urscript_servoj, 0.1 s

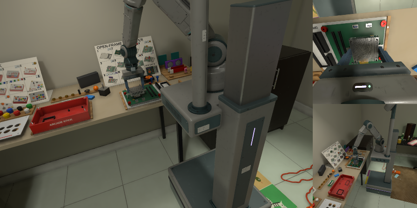R joints -57 35 -16 120 23 26 25, 373 315 76, 0 0 -100, 3 100 0, 79. Torso joints 538. Base. Camera -582 492 544, 81 -25 -52, -35 -93 -11
servoj([-0.9863, 0.6136, -0.2772, 2.1024, 0.3952, 0.4584, 0.4286])
rq_move(71)
set_torso([0.538])
set_base([0.000, 0.000, 0.0000])

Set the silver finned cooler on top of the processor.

servoj([-0.9742, 0.6310, -0.2632, 2.1021, 0.4021, 0.4392, 0.4207])
rq_move(94)
set_base([0.000, 0.000, -0.0001])
